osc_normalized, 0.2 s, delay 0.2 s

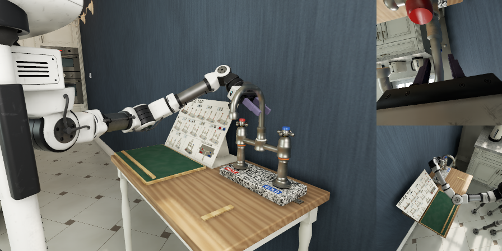R 750 -362 262, -31 -79 -53, 93 -36 -1, 40. Base. Camera -14 -577 372, 81 55 -20, 56 -83 -1

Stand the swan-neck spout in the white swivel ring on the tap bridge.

[0.042, 0.119, 0.083, 0.000, 0.000, 0.000, -0.28, 0.000, 0.000, 0.000]
